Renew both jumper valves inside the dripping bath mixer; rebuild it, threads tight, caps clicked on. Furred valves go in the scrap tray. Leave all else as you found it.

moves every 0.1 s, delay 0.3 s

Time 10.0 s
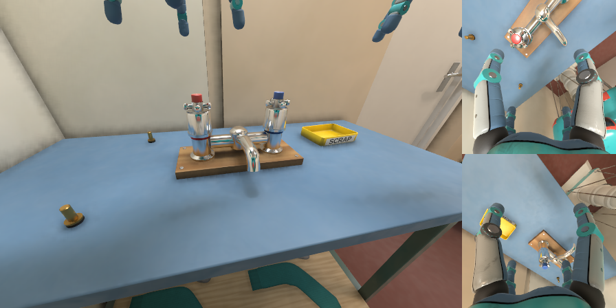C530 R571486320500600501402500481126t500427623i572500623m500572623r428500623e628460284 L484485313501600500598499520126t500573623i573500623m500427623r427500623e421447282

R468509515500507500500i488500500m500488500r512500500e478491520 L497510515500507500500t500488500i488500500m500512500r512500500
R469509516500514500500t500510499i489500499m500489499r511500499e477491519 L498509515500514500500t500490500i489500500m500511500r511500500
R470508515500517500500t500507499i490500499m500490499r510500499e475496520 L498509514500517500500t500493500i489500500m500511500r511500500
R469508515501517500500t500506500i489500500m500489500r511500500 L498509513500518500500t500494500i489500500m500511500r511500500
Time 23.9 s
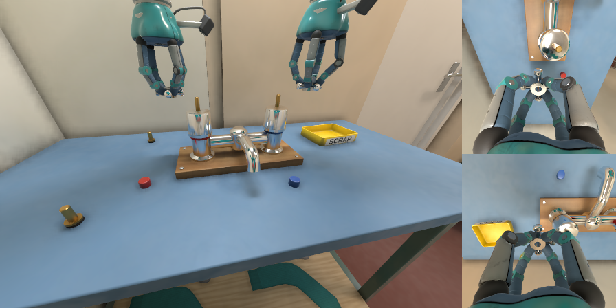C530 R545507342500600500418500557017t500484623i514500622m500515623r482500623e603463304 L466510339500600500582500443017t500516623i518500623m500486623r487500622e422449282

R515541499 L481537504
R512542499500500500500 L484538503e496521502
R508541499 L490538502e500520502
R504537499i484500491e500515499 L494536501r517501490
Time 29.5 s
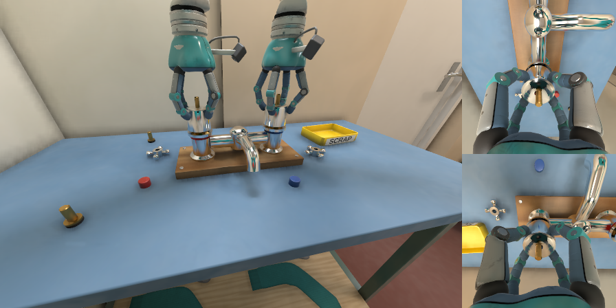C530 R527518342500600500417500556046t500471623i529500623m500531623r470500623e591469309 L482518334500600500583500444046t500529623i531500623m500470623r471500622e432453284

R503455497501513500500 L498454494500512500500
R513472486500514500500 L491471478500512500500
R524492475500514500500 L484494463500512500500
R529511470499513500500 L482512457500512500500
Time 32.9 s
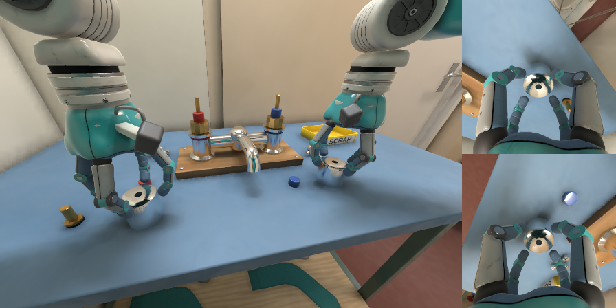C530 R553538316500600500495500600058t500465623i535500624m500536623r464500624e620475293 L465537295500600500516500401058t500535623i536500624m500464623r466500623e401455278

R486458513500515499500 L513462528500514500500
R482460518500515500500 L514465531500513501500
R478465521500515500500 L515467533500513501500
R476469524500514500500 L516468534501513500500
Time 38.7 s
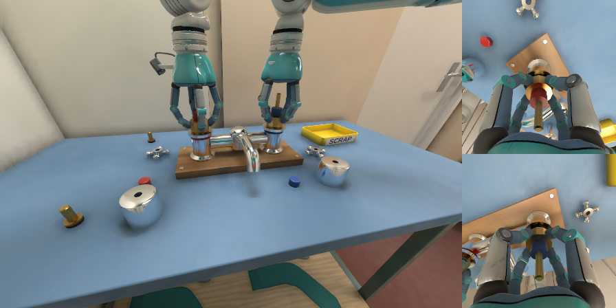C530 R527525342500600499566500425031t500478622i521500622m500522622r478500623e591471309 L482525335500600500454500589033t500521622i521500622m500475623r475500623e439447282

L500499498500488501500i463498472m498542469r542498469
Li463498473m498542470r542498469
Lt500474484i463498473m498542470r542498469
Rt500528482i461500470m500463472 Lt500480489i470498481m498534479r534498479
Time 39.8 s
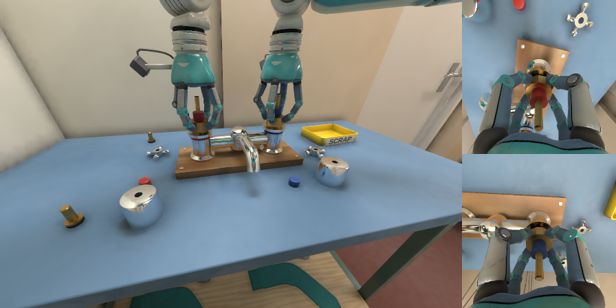C530 R527525342500600499585500447033t500476622i522500622m500522622r478500622e591471309 L482525334500600500407500537038t500523622i523500623m500472623r473500623e441444281

R500498499501544500500t500501500r501500500 L501498499500555499500
R500498499500554500500i499500500m500499500e500498500 L501499499500556499500r499500500e494506502
R500499499500556500500r501500500 L500499499500556499500
R501498499501556500500 L501499499500556500500t500501500i501500500r501500500
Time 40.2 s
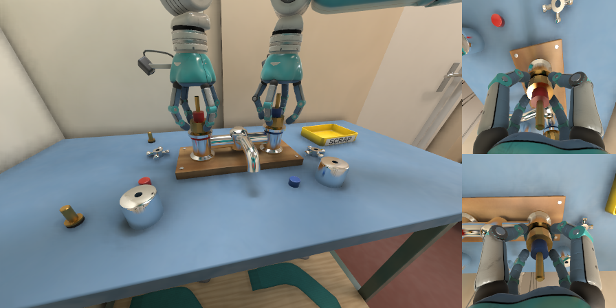C530 R527525342500600500577500436052t500467623i533500623m500533623r467500623e591471309 L482525334500600499438500579048t500529622i529500623m500468623r469500623e439446282

R500499499501556499500 L500498500500556500500
R500499499500556500500 L500498499500555500500
R500499499500555500500e500498500 L500498499500555499500
R500498499501555500500 L500499499499556499500
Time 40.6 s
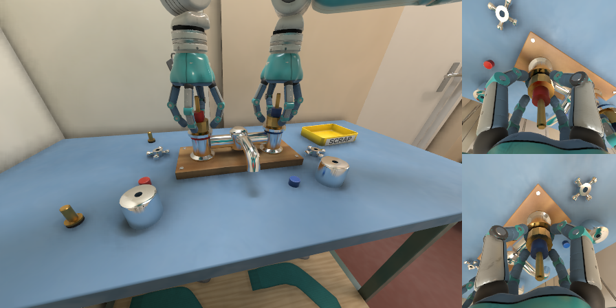C530 R527525342500600500506500400051t500468623i532500623m500532623r468500623e591471309 L482525334500600500517500599049t500531623i531500623m500468623r468500623e436449283

R500498499501556500500 L501499499499556500500
R500498499500556500500 L501498499500555500500
R501499499500556500500 L501498499500555499500
R500499499500556500500e499498500 L499498499500556499500e496505501
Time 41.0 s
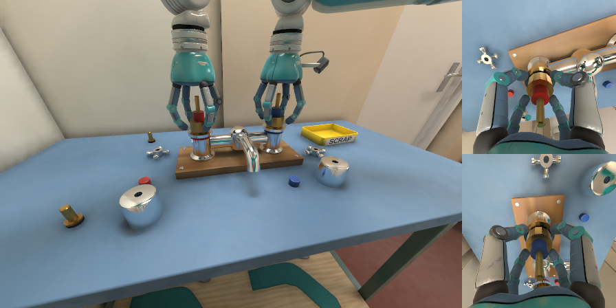C530 R527525342500600500430500428050t500468623i532500623m500532623r468500623e591470309 L482525334500600500584500554050t500532623i531500623m500468623r468500623e434452284

R500498499500556500500 L500499499500556500500
R500498499501555500500 L501499499500556500500
R500499499501555499500 L501499499500556500500
R500499499500556500500 L500499499500555500500
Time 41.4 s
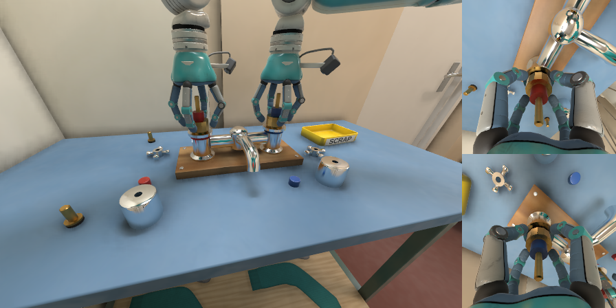C530 R527525342500600500400500503050t500468623i532500623m500532623r468500623e591471309 L482524334500600500597500475050t500532623i531500623m500468623r468500623e432455285

R500498499500556500500 L500498499499555500500
R501498499500556500500e500498500 L501498499499556500500
R500499499501556500500 L501499499500556500500
R500498500501556500500 L500499499500556499500
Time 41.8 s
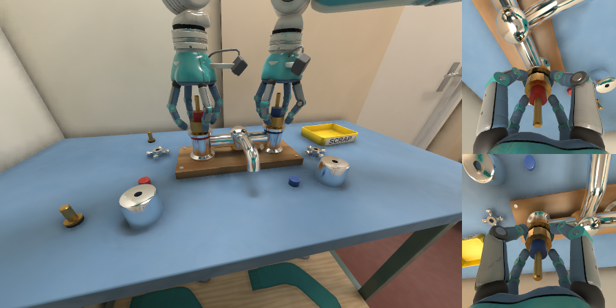C530 R527525342500600500435500576050t500468623i532500623m500532623r468500623e591471309 L482525334500600500547500412050t500532623i531500623m500468623r468500623e431458285

R500499499500555500500 L500498499500552500500
R500499499500556500500 L500498499500532500500
R500499499501552500500e500498500 L500499499500512500500
R500498499501533500500
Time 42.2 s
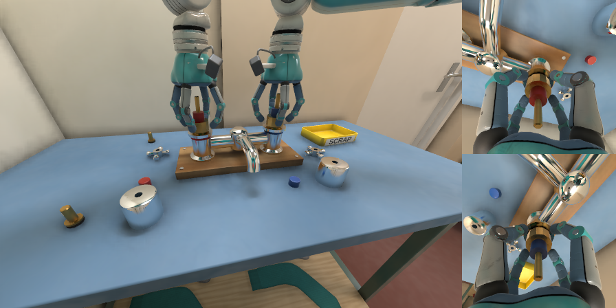C530 R527525342500600500512500599050t500468623i532500623m500532623r468500623e591471309 L482525334500600500467500406050t500532623i531500623m500468623r468500623e430460285

hold
R501499499500502500500
hold
Rt500504500i496500500m500496500r504500500 Lt500496500i497500500m500504500r505500500
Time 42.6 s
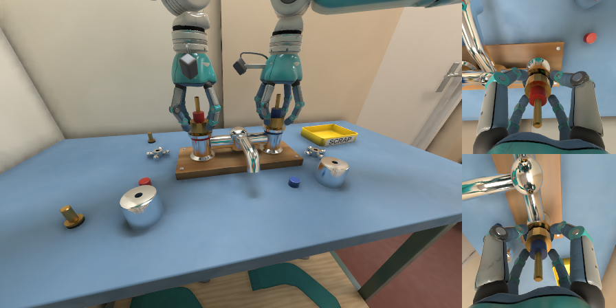C530 R527525342500600500572500569050t500468623i532500623m500532623r468500623e591471309 L482525334500600500441500419050t500532623i531500623m500468623r468500623e430461285

Rt500505500i495500500r505500500 Li496500500m500505500
R500499499t500505500i495500500m500495500r505500500 L501499499t500495500m500505500r506500500
Rt500505500i495500500m500495500r505500500 Lt500495500i496500500m500505500r506500500
Rt500505500i495500500m500496500r505500500 Lt500496500i496500500m500505500r506500500
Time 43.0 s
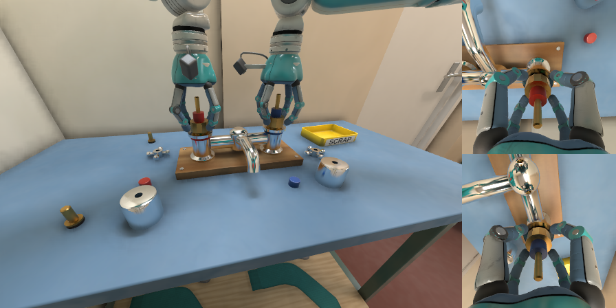C530 R527525342500600500574500568049t500469623i532500623m500531623r469500623e591471309 L482525334500600500441500419049t500531623i531500623m500469623r469500623e430461285

Rt500505500i495500500m500495500r505500500 L500499499t500495501i496500501m500501500r501500500
R500499499500496500500t500500499i495500500m500495500r501500500 Lt500498500i496500500
R500499499500477500500t500502499i498500499m500499499r503500499 Lt500494498i492500497m500511496r511500496
R500499499500456500500t500514494i482500491m500482492r519500491 L500499499500496500500t500483491i475500487m500529486r529500485
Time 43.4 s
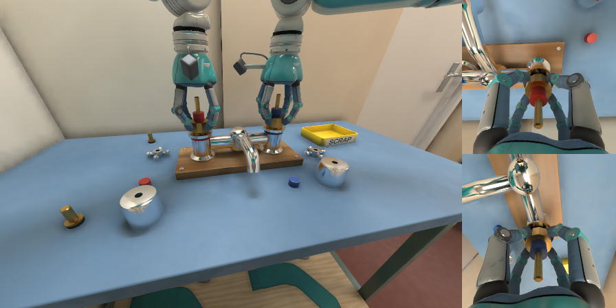C530 R527525342500600500574500568038t500475623i526500623m500526623r474500623e591471309 L482525334500600500441500419039t500525623i527500623m500473624r474500624e430461285

R500499499500446500500t500525487i468500480m500469481r534500480 L500499499500477500500t500478487i469500481m500535480r535500479
R500499499499445500500i469500481 L500499499500456500500t500477487i468500481m500535479r535500478e502493499
R500499499499444500500t500522488i470500482 L500500499500446500500t500482490i473500485m500529484r530500482
R500499499500444500500t500523487i469500481m500469481r532500480e500497500 L500501499500444501500t500481489i473500484m500529483r531500481
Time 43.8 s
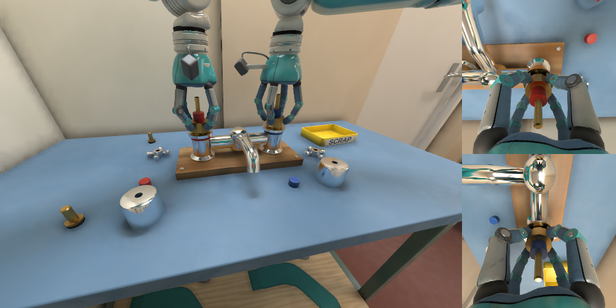C530 R527525342500600500547500588035t500476623i524500623m500524623r476500623e591471309 L482525334500600500443500418035t500523623i524500623m500474623r476500623e430461285

R500499499500444500500t500524486i467500479m500467479r534500478 L500501499499444501500t500480489i472500483m500530482r532500480
R500499500499444500500 L500501499499444501500t500479488i471500482m500531481r533500479
R500499500499444500500m500468480 L499501499500444501500t500478487i470500481m500532480r533500478
R500499500499444500500t500527483i464500475m500466477r537500474 L499501499500444501500i469500480m500533479r534500477
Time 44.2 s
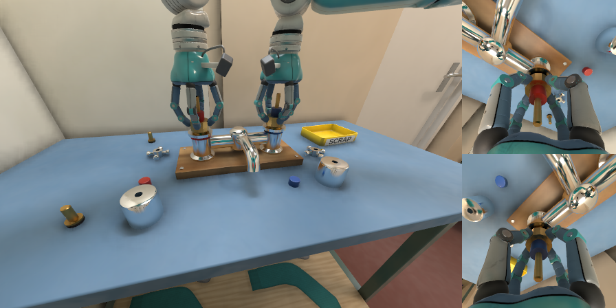C530 R527525342500600500468500595032t500478622i522500622m500523622r477500622e591471309 L482524334501600501511501401031t500522622i522500622m500477622r478500623e430458285

R500499500499444500500t500530481i461500471m500463473r540500470 L499501499499443501500t500477486i468500479m500534478r535500476
R500499500500444500500e498497501 L498501499499443500500t500476486i467500478m500535477r536500475
R500499500500445500500i463500472 L498501499499444500500t500476485i466500477m500536475r537500474
R499499500500445499500i462500471m500462472 L498501499499444500500t500475484i465500476m500537474r536500474
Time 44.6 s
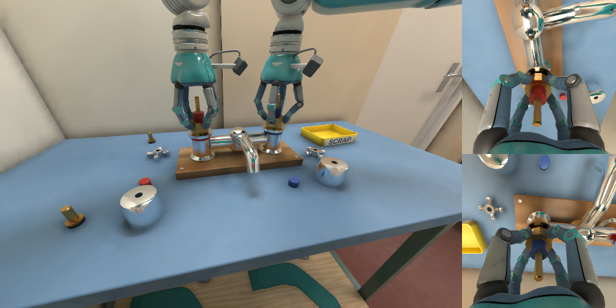C530 R527525342499600500408499540031t500478622i522500622m500522622r477500622e591472309 L483525334500600501580501440031t500521622i523500622m500477622r478500623e431456285

R499499500500444499500 L497501499499443501500t500474483i464500474m500537473r537500472
R499499499500444499500 L497501498500443500500m500538472r538500471e504492499
R499499499500444499500 L497501498500443500500t500473482i463500472m500539470r538500469
R499499499500444499500e499498500 L497501498500443500500
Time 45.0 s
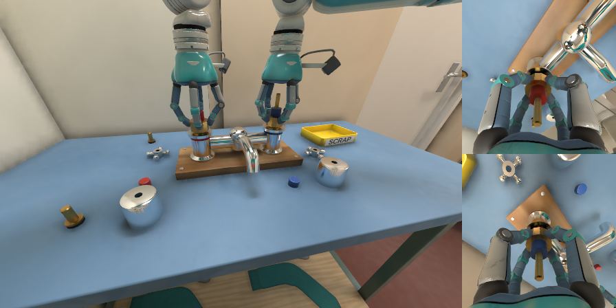C530 R527525342499600500408499460030t500478622i521500622m500522622r478500622e591471309 L483524334500600501598500519030t500521622i523500622m500477622r479500622e433454284

R499499499500444500500 L497501498500444501500
R499499499500444500500 L497501497500444501500
R499499499500444500500 L497501497500444501500
R499499499501444500500 L497501497500443501500
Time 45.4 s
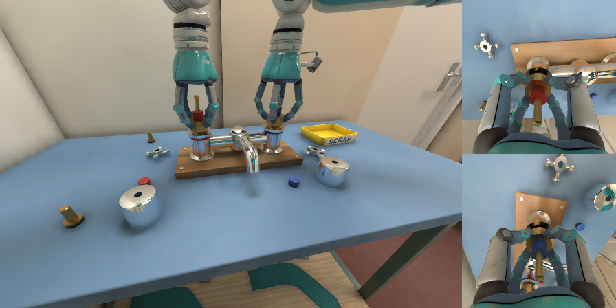C530 R527525342499600500468499405030t500478622i521500622m500522622r478500622e591471309 L483524334500600500552500585030t500521622i523500622m500477622r479500622e435451283

R499499499501444500500e500498500 L497501496500443501500
R500499499501448500500 L497501496500444501500
R500499499500467500500 L497501496500444502500e510491496
R500500499500488501500 L498501496500447502500e512491496
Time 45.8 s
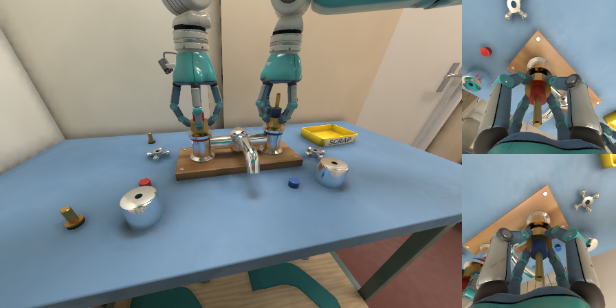C530 R527525342500600499548499412030t500478622i521500622m500522622r478500622e591472309 L483524335501600500472500596030t500521622i523500622m500477622r479500622e437448283

L498502496500466502500
hold
R500500499501500500500
hold
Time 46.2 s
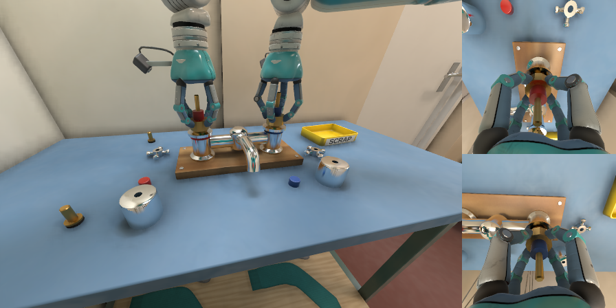C530 R527524342500600499584500447030t500478622i521500622m500522622r478500622e591471309 L483523335501600500411501546030t500521622i523500622m500477622r479500622e441444281

hold
R500499499t500529481i463500471r538500471 L498501497t500473483i463500473m500539471r538500470
Rt500521488i471500482m500471482r530500481 Lt500481489i471500482m500530481r530500481
Rt500505497i492500495m500491495r509500495 Lt500497498i491500496m500510495r509500495
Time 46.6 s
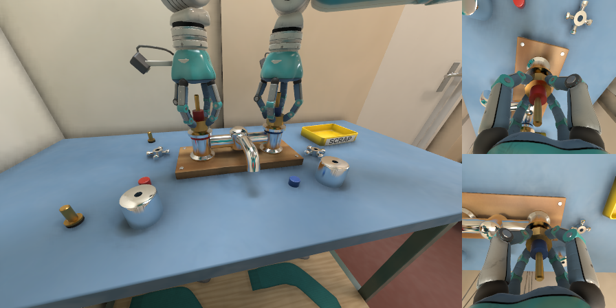C530 R527524342500600500585500447030t500478622i521500622m500522622r478500622e591471309 L483523335501600501407501537030t500521622i523500622m500477622r479500622e441443281

Rt500492501i509500501m500508501r492500501 L498501496499504501500t500509501i507500501m500493501r491500501
Rt500490501i512500501m500511501r489500501 L498501497499523501500t500511501i510500501m500490501r488500501
R500498499500504500500t500490501i513500502m500513502r488500502 L499500497500543501500t500511501i512500502m500489501r487500501
R500498499500523500500t500495500i507500501m500508501r492500501 L500500498500554500500t500505501i507500501m500491501r488500501
R500498499501544500500t500499500m500502500r498500500e500497500 L500499499500556500500t500501500m500497500r495500500
R500499499501554500500 L500499499500556500500t500499500m500501500r501500500
